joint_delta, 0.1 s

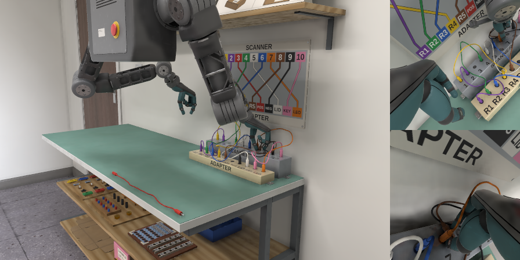R joints 24 3 -47 75 -21 -89 90, 543 -78 91, 4 -4 -100, 70 -71 6, 9, tips 14 29 125, 16 62 125, 6 44 75, -10 40 66. L joints -18 41 -10 138 22 -70 23, 377 225 225, 0 0 -100, -97 25 0, 12, tips 15 -28 124, 15 -66 125, 6 -43 74, -10 -40 66. Torso joints 527. Base. Camera -510 -971 444, 60 77 -20, 79 -61 0

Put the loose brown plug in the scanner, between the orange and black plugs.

R499519497513513527470498t501503500i500500500m500500500r500500500 L501500500500500499500501t500500500i500500500m500500500r500500500 B500500500
